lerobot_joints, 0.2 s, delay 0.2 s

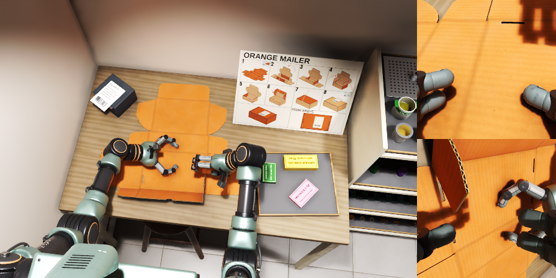R joints 18 3 89 41 -101 -79, 519 -117 111, 4 60 -80, 1 80 61, 53, tips 0 -36 134, 12 35 135, -12 35 135. L joints 26 -6 49 54 -64 -12, 597 -1 17, 25 -79 -56, -97 -20 -16, 65, tips 0 41 134, 12 -36 136, -12 -45 139. Torso joints 779. Base. Camera 41 -193 1398, 42 5 -91, 12 -99 0
{"right_j1.pos": 18.1, "right_j2.pos": 3.2, "right_j3.pos": 89.2, "right_j4.pos": 41.2, "right_j5.pos": -101.5, "right_j6.pos": -78.8, "right_grip.pos": 42, "right_thumb_x.pos": 0.0, "right_thumb_y.pos": -35.7, "right_thumb_z.pos": 133.7, "right_index_x.pos": 11.5, "right_index_y.pos": 34.8, "right_index_z.pos": 134.8, "right_middle_x.pos": -11.5, "right_middle_y.pos": 34.8, "right_middle_z.pos": 134.8, "left_j1.pos": 26.3, "left_j2.pos": -5.6, "left_j3.pos": 49.4, "left_j4.pos": 53.6, "left_j5.pos": -64.4, "left_j6.pos": -11.5, "left_grip.pos": 51, "left_thumb_x.pos": 0.0, "left_thumb_y.pos": 41.2, "left_thumb_z.pos": 134.1, "left_index_x.pos": 11.5, "left_index_y.pos": -35.8, "left_index_z.pos": 135.9, "left_middle_x.pos": -11.5, "left_middle_y.pos": -45.3, "left_middle_z.pos": 138.5, "t1.pos": 779.1, "forward.pos": 0.0, "left.pos": 0.0, "turn_left.pos": 0.0}

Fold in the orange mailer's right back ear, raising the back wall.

{"right_j1.pos": 32.2, "right_j2.pos": 1.5, "right_j3.pos": 67.1, "right_j4.pos": 24.6, "right_j5.pos": -86.8, "right_j6.pos": -93.4, "right_grip.pos": 43, "right_thumb_x.pos": 0.0, "right_thumb_y.pos": -36.1, "right_thumb_z.pos": 133.8, "right_index_x.pos": 11.5, "right_index_y.pos": 34.8, "right_index_z.pos": 134.6, "right_middle_x.pos": -11.5, "right_middle_y.pos": 34.8, "right_middle_z.pos": 134.6, "left_j1.pos": 19.9, "left_j2.pos": -5.4, "left_j3.pos": 59.3, "left_j4.pos": 52.3, "left_j5.pos": -74.1, "left_j6.pos": -12.8, "left_grip.pos": 51, "left_thumb_x.pos": 0.0, "left_thumb_y.pos": 45.1, "left_thumb_z.pos": 135.6, "left_index_x.pos": 11.5, "left_index_y.pos": -36.0, "left_index_z.pos": 136.4, "left_middle_x.pos": -11.5, "left_middle_y.pos": -36.9, "left_middle_z.pos": 136.4, "t1.pos": 779.5, "forward.pos": -0.1, "left.pos": 0.0, "turn_left.pos": 0.0}
